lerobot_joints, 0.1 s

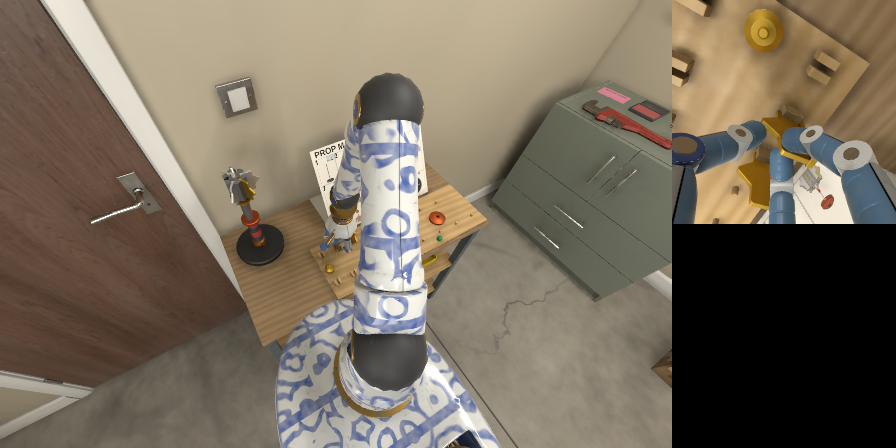R joints 29 45 10 121 -32 10 9, 441 -134 72, 11 -1 -99, 99 0 11, 11, tips 0 -24 146, 8 3 147, -8 3 146. Torso joints 593. Base. Head -29 54. Camera 4 116 867, 51 -28 -81, -48 -88 0
{"j1.pos": 29.4, "j2.pos": 45.2, "j3.pos": 10.2, "j4.pos": 120.9, "j5.pos": -32.1, "j6.pos": 10.0, "j7.pos": 9.0, "grip.pos": 8, "thumb_x.pos": 0.0, "thumb_y.pos": -23.6, "thumb_z.pos": 146.4, "index_x.pos": 8.1, "index_y.pos": 2.5, "index_z.pos": 146.5, "middle_x.pos": -8.1, "middle_y.pos": 2.6, "middle_z.pos": 146.4, "t1.pos": 592.6, "forward.pos": 0.0, "left.pos": 0.0, "turn_left.pos": 0.0, "pan.pos": -28.6, "tilt.pos": 54.3}

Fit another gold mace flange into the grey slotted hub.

{"j1.pos": 29.4, "j2.pos": 45.3, "j3.pos": 10.2, "j4.pos": 120.9, "j5.pos": -32.1, "j6.pos": 10.0, "j7.pos": 9.0, "grip.pos": 9, "thumb_x.pos": 0.0, "thumb_y.pos": -23.4, "thumb_z.pos": 146.5, "index_x.pos": -10.6, "index_y.pos": -0.1, "index_z.pos": 137.0, "middle_x.pos": 10.8, "middle_y.pos": 0.4, "middle_z.pos": 136.9, "t1.pos": 592.6, "forward.pos": 0.0, "left.pos": 0.0, "turn_left.pos": 0.0, "pan.pos": -28.5, "tilt.pos": 54.2}
